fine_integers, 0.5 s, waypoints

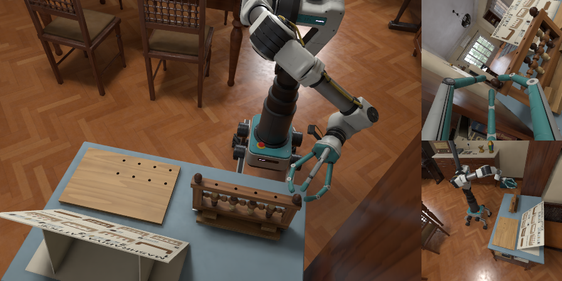R 724 11 996, 90 -43 -9, -12 -3 -99, 34, tips 0 -22 199, 20 13 199, -21 12 199. Base. Camera 1220 -183 1758, -63 -8 -77, -18 98 5
72419,1117,99628,-10837,15962,-15211,3379,0,-2187,19913,2042,1251,19919,-2108,1160,19905,0,0,0

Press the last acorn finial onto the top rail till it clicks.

70862,1850,104228,-12436,18280,-13153,7925,0,-4618,19921,4024,2325,19928,-4063,2323,19915,1,37,1
